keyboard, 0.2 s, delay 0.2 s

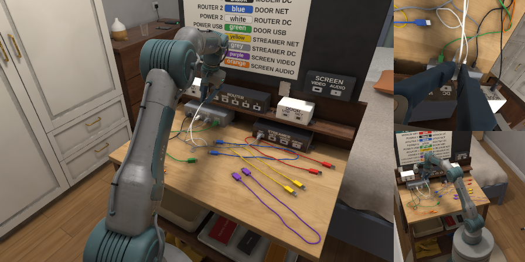R 8 495 966, -18 97 18, -82 -25 52, 10. Base. Camera 645, -3 56 83, 100 5 0

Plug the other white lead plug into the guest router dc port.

> d4 f2 w5 x3
